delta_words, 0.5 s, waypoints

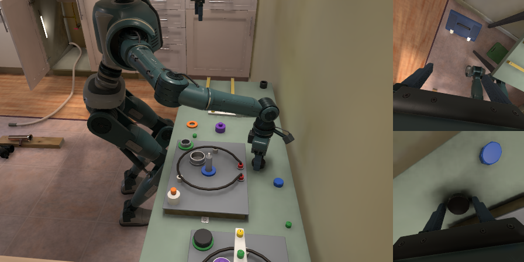R 215 722 813, 0 100 0, -35 0 -94, 61. L 11 491 1727, 0 100 0, 16 0 -99, 110. Base. Camera 741, 0 59 81, 100 0 0

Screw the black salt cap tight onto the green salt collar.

R down 3 tipaway 0 close 25 L right 0 B500500500
